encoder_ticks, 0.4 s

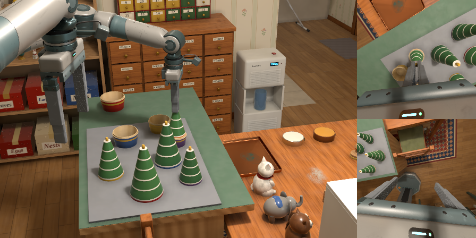R joints 118 31 -88 106 -62 99 -102, 511 -111 479, 0 0 -100, 0 -100 0, 128. L joints 92 64 -104 74 94 -78 9, 620 596 162, 0 0 -100, 0 -100 0, 9. Torso joints 834. Base. Camera 874 -953 947, -14 87 -47, 99 14 -3
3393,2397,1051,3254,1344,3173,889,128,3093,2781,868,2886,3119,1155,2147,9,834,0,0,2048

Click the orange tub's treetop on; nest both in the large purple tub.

3393,2397,1050,3254,1344,3173,888,128,3088,2778,868,2880,3120,1158,2144,0,834,0,0,2048
